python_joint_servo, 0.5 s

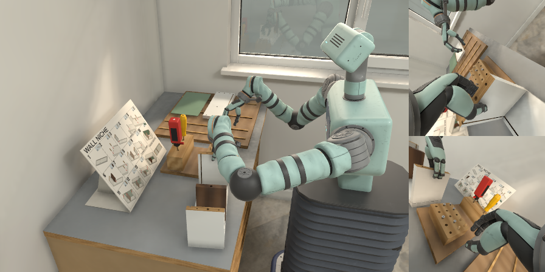R joints 28 30 6 119 89 -113 44, 479 -219 158, 0 26 -97, 91 40 11, 20, tips 12 23 104, 20 56 105, 5 56 105. L joints 74 47 -60 104 97 -72 4, 498 45 154, 20 12 -97, -15 99 9, 11, tips 12 -25 104, 19 -49 104, 6 -49 104. Torso joints 243. Base. Camera 254 1094 912, 22 -82 -52, -97 -25 -2
right.servo_j([0.480, 0.520, 0.105, 2.075, 1.552, -1.964, 0.777])
right.gripper.move(0.020)
right.move_thumb(0.012, 0.023, 0.104)
right.move_index(0.020, 0.056, 0.105)
right.move_middle(0.005, 0.056, 0.105)
left.servo_j([1.298, 0.829, -1.056, 1.809, 1.693, -1.254, 0.063])
left.gripper.move(0.011)
left.move_thumb(0.012, -0.025, 0.104)
left.move_index(0.019, -0.049, 0.104)
left.move_middle(0.006, -0.049, 0.104)
torso.move(0.243)
base.move(0.000, 0.000, 0.000)

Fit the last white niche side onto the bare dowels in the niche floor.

right.servo_j([0.487, 0.521, 0.104, 2.069, 1.552, -1.965, 0.777])
right.move_index(0.020, 0.055, 0.105)
left.servo_j([1.282, 0.820, -1.065, 1.795, 1.681, -1.246, 0.050])
left.gripper.move(0.001)
left.move_thumb(0.015, -0.049, 0.093)
left.move_index(0.017, -0.038, 0.099)
left.move_middle(0.005, -0.037, 0.098)
torso.move(0.242)
